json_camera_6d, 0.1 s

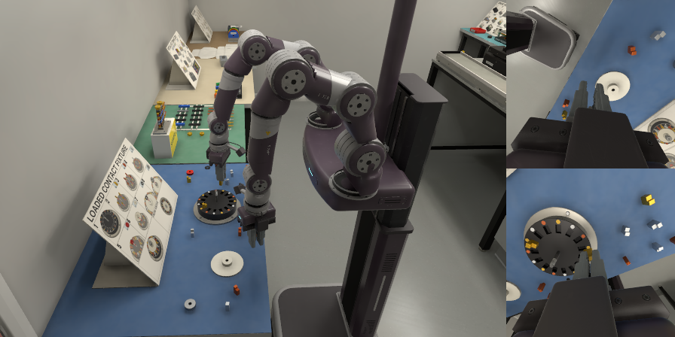R -118 29 1343, 0 82 57, 26 -55 79, 7. L 8 208 1040, -1 83 56, -92 21 -32, 14. Base. Camera 877, 0 -83 -56
{"right": {"position": [-0.118, 0.029, 1.343], "rotation": [-0.965, -0.149, 0.218, 0.264, -0.553, 0.790], "gripper": 0.007}, "left": {"position": [0.008, 0.208, 1.040], "rotation": [0.387, 0.523, -0.760, -0.922, 0.212, -0.324], "gripper": 0.014}, "base": [0.000, 0.000, 0.000]}

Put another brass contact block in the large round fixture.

{"right": {"position": [-0.118, 0.049, 1.336], "rotation": [-0.961, -0.153, 0.231, 0.277, -0.546, 0.791], "gripper": 0.000}, "left": {"position": [0.008, 0.208, 1.040], "rotation": [0.387, 0.522, -0.760, -0.922, 0.212, -0.324], "gripper": 0.014}, "base": [0.000, 0.000, 0.000]}
